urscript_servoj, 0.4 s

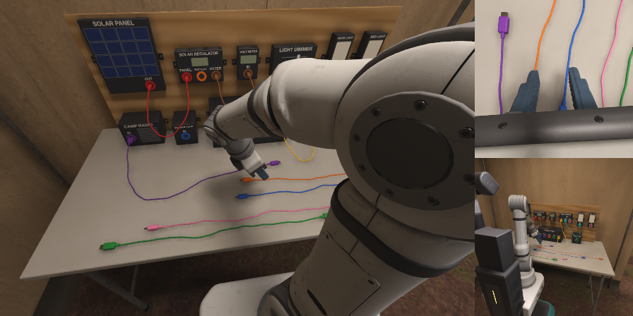R joints -20 -3 130 -34 61 115, 402 10 97, 12 -48 -87, -97 -24 0, 35. Torso joints 274. Base. Head -8 44. Camera 4 138 550, 71 -10 -70, -14 -99 0
servoj([-0.3554, -0.0441, 2.2677, -0.5968, 1.0688, 2.0143])
rq_move(174)
set_torso([0.274])
set_base([0.000, 0.000, 0.0000])
set_head([-0.1413, 0.7688])

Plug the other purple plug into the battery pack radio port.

servoj([-0.1572, 0.1712, 2.0607, -0.6087, 1.0508, 1.9918])
